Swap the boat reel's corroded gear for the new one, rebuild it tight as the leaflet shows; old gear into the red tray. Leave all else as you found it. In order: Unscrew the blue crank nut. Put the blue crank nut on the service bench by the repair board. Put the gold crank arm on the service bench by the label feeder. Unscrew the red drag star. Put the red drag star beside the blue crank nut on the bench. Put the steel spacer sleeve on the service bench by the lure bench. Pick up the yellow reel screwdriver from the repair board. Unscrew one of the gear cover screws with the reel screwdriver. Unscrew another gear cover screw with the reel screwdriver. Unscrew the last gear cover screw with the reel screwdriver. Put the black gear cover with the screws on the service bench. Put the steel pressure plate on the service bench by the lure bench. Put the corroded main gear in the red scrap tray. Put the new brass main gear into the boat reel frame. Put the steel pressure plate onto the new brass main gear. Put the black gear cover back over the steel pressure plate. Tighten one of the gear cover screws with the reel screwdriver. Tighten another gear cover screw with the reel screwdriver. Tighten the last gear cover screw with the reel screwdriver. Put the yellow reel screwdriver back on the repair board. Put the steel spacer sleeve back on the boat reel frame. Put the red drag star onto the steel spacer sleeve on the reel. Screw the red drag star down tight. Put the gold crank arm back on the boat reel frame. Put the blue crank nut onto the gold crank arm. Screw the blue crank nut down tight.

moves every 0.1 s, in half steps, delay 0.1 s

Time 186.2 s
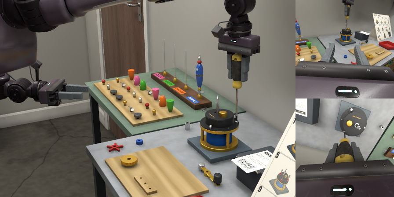C521 R557612583500600500437500578033e503532535 L444627611598499479479500402049e302607624

R496504501500456500500
R494504501500410500500
R494504501500388500500e499490506
R494506501500384500500
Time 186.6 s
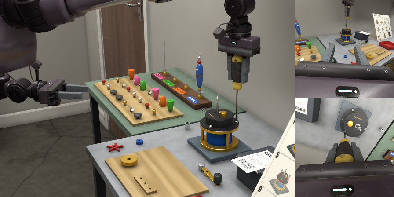C521 R557612583500600500420500560033e503532535 L443627611598499479479500402049e302607624

R494506499500384502500
R494506499500384502500e497486506
R494506499500384502500
R494506499500382500500
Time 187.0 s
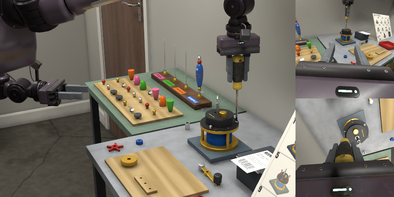C521 R557612583500600500403500478033e502529536 L443627611598499479479500402049e302607624

R494506497502382502500
R494506497502384502500
R494506497500384502500
R494506497500382500500
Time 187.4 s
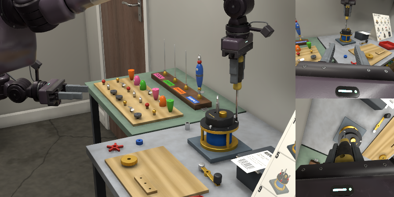C521 R557612583500600500455500411033e502527536 L443627611598499479479500402049e302607624

R494506497502384502500e500504498
R496506497500384502500
R496506497500384502500e502508500
R496506497500382502500
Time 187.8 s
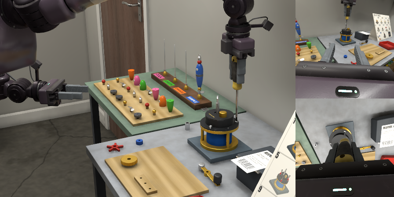C521 R557612583500600499549499413033e501526536 L443627611598499479479500402049e302607624

R497506495502382502500e502506500
R498506498502384502500
R498506498500384502500e503506507
R498506500500384502500
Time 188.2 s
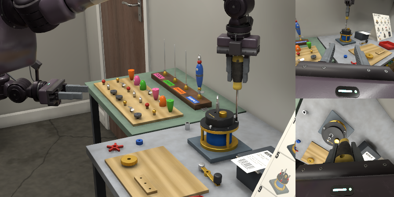C521 R557612582500600500596500471033e501526536 L443627611598499479479500402049e302607624

R498506500500382500500
R496506499500390500500e501500504
R496506499500432500500
R498506498500476502500
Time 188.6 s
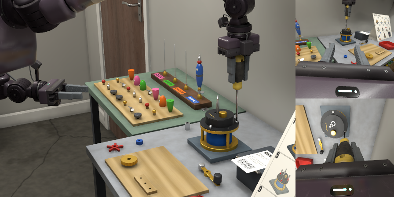C521 R557612583501600500581500558033e501525537 L443627611598499479479500402049e302607624

hold
hold
R494498499
R494490497500508500500
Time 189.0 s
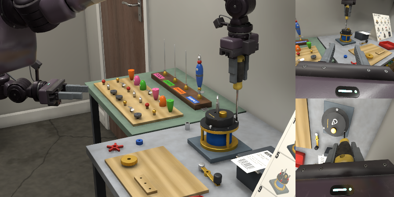C521 R557612583500600500579500562033e501525537 L443627611598499479479500402049e302607624

R494488497500548500500
R494492499500590500500
R494496499500610500500
R494496499500614498500
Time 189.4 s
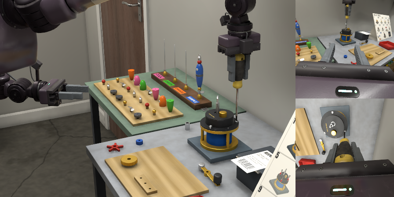C521 R557611582500600500595500530033e502526536 L444627611598499479479500402049e302607624

R494498499500614498500
R494498501500614500500
R496498501500616500500e503508507
R496498501500616500500
